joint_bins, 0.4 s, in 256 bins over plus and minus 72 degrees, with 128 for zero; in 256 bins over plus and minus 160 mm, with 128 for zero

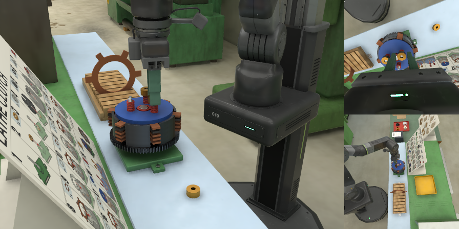R joints -16 32 78 0 71 -127, 564 80 142, 0 0 -100, 60 80 0, 31. Torso joints 390. Base. Camera 1024 594 429, -64 -64 -43, -71 70 0

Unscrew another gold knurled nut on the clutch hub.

128 128 128 128 128 219 71 128 128 128 128
